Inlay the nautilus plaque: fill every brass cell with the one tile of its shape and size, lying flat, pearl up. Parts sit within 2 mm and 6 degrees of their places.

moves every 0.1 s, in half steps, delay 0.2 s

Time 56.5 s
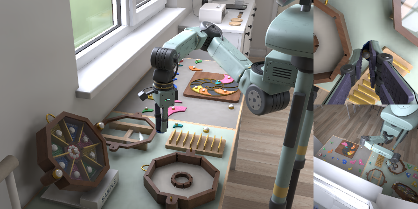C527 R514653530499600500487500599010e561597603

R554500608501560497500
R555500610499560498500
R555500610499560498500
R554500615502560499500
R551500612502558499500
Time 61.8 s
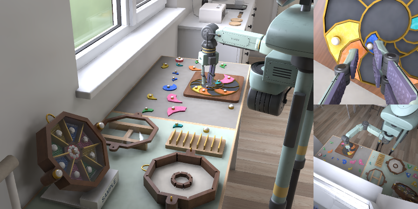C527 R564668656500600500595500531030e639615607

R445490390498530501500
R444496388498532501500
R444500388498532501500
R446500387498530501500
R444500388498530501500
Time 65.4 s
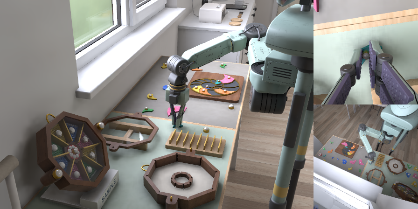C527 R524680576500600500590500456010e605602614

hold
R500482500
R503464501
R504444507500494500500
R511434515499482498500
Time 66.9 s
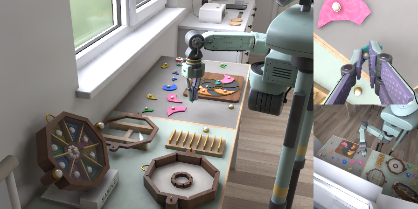C527 R546663609500600500578500563009e636614608

R550500576500424500500e537496479
R551500578502422499500
R548500575502422499500e525510487
R548500575500422500500e522490484
R550500576502422499500e520490485
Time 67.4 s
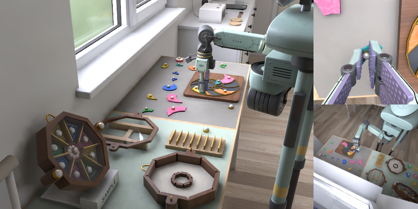C527 R559663629500600500518500598009e645617604

R550500576502424499500
R550502576502422499500
R547504573500424500500
R550508576500420500500
R547514573502424499500
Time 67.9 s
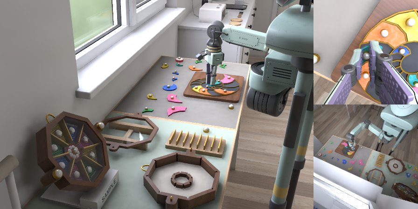C527 R572663647500600500456500590009e648618602

R543520566502432499500
R534522554502444499500
R523524537502462499500
R513522521502478499500
R505514509500488500500
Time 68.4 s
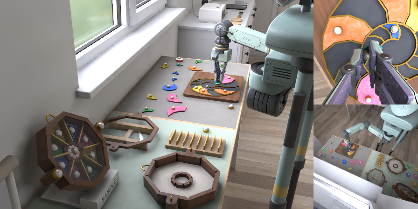C527 R583668664500600499413500550009e647622603

R503506503500496500500
hold
R499500498
hold
R500506500500502500500
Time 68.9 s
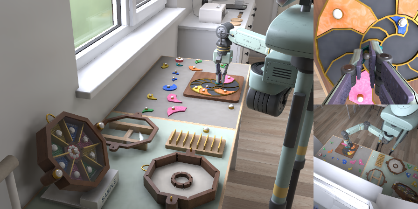C527 R584670666500600500410500544009e647623603

R500514500500504500500
R500518500500504500500
R500516500
R500514500
R500512500
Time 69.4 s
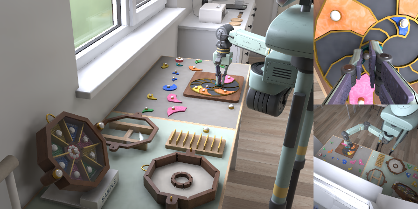C527 R584673666500600500411500546009e648624603

R500510500
R500508500
R500506500
hold
hold
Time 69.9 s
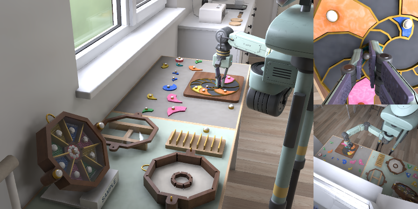C527 R584676666500600500411500546009e648625603

R500502500500500500510
R500502500500500500507
hold
hold
hold
hold
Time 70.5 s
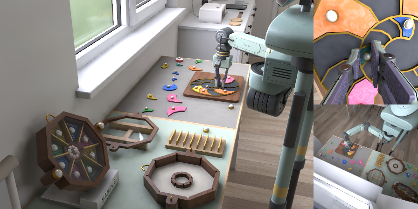C527 R584676666500600500411500546016e648626603

R498484501
R495466497500500500514
R477458487500498500500
R453458471500496500500
R424468453500492500500
R405480443500490500500
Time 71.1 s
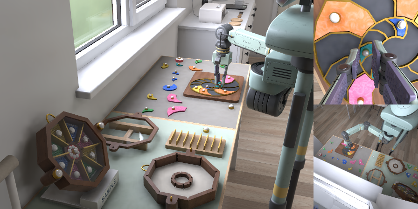C527 R579668663500600500410500544029e646621604

R400490438500490500500
R395496436498490501500
R395500437498490501500
R398500439500490500500
R397500437500490500500e430500525
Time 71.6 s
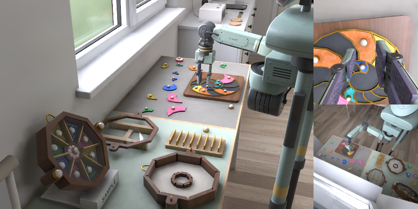C527 R555665648501600500407500537030e633619610

R395500436501490502500e426506524
R395500437499490503500e423502521
R395500436498490501500
R397502437500492500500
R398504439501492502500
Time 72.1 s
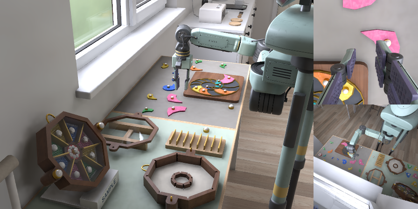C527 R527665632500600500404500528030e612618616

R395510437501490502500
R400518438500490500500
R413526446500492500500
R436532460501494502500
R461532477499496503500
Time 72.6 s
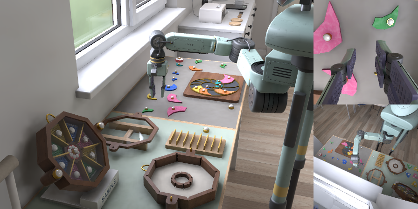C527 R500668615501600500402501520030e587618617

R480528490499498503500
R492518496
hold
hold
hold
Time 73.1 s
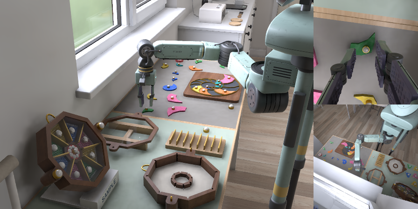C527 R492675610500600500402500517030e582621616

hold
R500500500
R500506500
R502514499
R502520499
R500520500
R500516500
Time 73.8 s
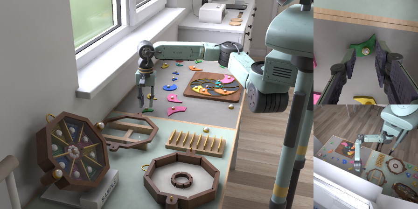C527 R492677610500600500402500517030e582622616

R500510500
R500506500
hold
hold
R500500500500500500470
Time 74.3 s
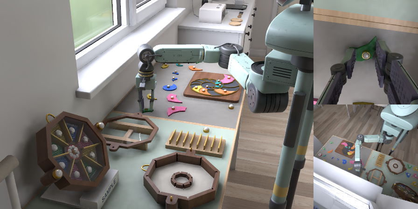C527 R492680610500600500402500517030e582623616

hold
hold
hold
hold
hold
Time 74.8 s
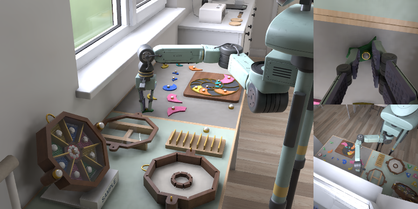C527 R492680610500600500402500517010e582623616

hold
hold
hold
hold
R500482500
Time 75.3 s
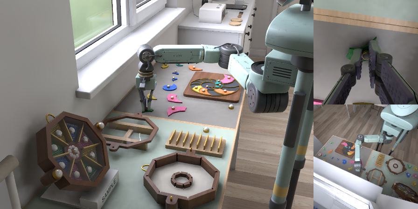C527 R492680610500600500402500517009e582623616

R501464502
R506444504500504500500
R517434513500510500500
R545442540500524500500
R572460567500540500500
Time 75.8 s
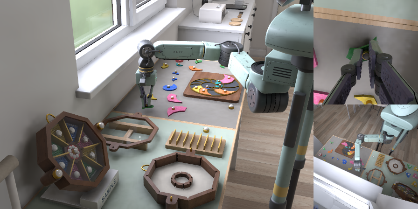C527 R493671611500600500402500519009e584618616

R586480577499548498500
R589488578499550498500e580500501
R591494580500552500500
R592500581500552500500
R592500581501550497500
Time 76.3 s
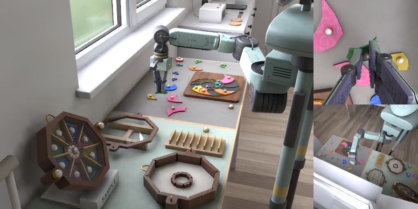C527 R513663629500600500417500555009e604616617

R590500582501550497500
R587500579500550500500
R592500581500552500500
R591500580502550499500
R589500578502550499500
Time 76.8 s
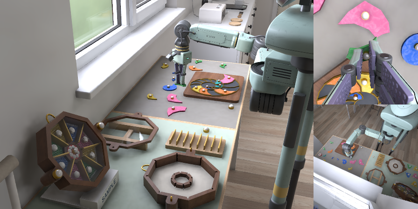C527 R538663650500600499451500587009e621615614

R592500581502552499500
R589502580500550500500
R589506580499550498500
R586512577501548497500
R574520566502542499500
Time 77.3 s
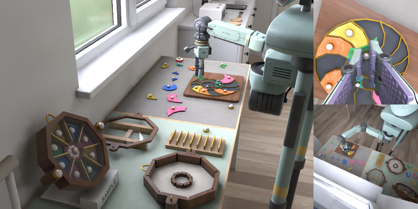C527 R562663672499600499497501600009e629615611

R559524552502534499500
R536526534502522499500
R521524520502512499500
R507516508
R501506502
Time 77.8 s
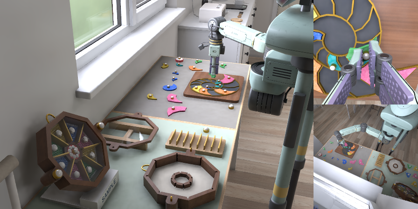C527 R578669686500600500528500596009e629618612

R500500500500500500500
hold
R499500498
R497506499
R497514499
R500518500
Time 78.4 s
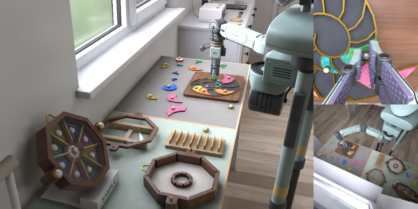C527 R579671686500600500529500596009e629618612

R500516500500502500500
R500514500
R500512500
R500510500
R500508500
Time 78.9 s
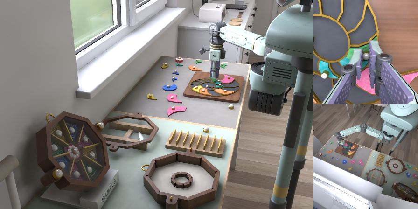C527 R579675686500600500529500596009e630620612

R500506500
hold
hold
R500502500500500500510
R500502500500500500507
hold
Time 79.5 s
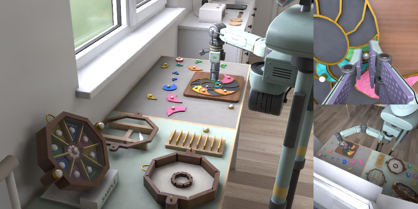C527 R579676686500600500529500596009e630621612

R500500500
hold
hold
R500484500
R497466497500498500514
R477456488500492500500
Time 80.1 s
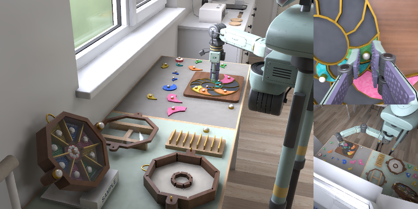C527 R579675686500600500529500596016e630621612

R452460476500482500500
R422468460500472500500
R401480448500466500500
R393490444499464498500e461500511
R391496443500462500500
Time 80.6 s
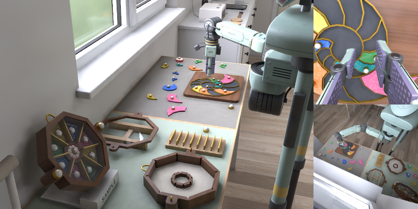C527 R564666678500600500511500599030e625616613

R392500445500462500500
R391500443500462500500
R393500442498462501500
R393500444498464501500
R396502446500464500500
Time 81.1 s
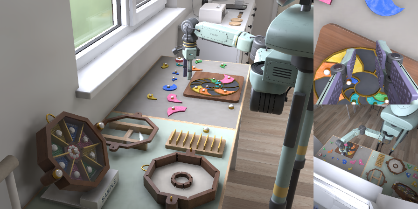C527 R534665663500600500476500597030e610616616

R393504444500462500500
R394510446501464502500
R398518447501464502500
R414526455500470500500
R432532465500476500500
